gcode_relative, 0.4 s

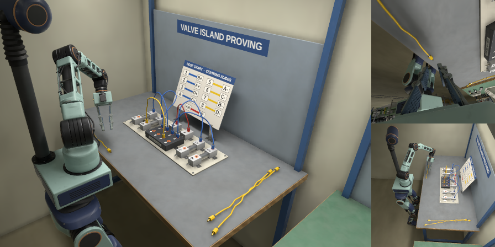R 290 339 123, -19 -54 -82, 94 -34 0, 30. Base. Camera -257 -981 899, 56 67 -48, 77 -63 2

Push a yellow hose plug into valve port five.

G91 G1 X-23.8 Y-9.6 Z-38.3 A-10.5 B3.7 C10.3 S29.8
